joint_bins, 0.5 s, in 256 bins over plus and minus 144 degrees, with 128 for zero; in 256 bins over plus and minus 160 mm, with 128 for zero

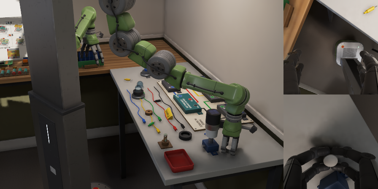R joints 68 10 42 30 150 99 -120, 264 -643 2, 0 0 -100, -92 -38 0, 2, tips 19 -8 130, 18 10 130, -18 7 131, -18 -9 130. L joints 27 -38 57 97 65 -154 128, 325 323 137, 0 0 -100, 0 -100 0, 126, tips 18 74 147, 18 -74 147, -18 -74 147, -18 74 147. Torso joints 836. Base. Camera -794 -1205 807, 64 64 -43, 71 -71 0

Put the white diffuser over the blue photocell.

128 126 132 129 126 132 126 1 128 129 128 128 126 127 128 127 127 128 129 127 128 128 128 128 128 128 128 255 128 128 128 128 128 128 128 128 128 128 128 128 128 128 128 128
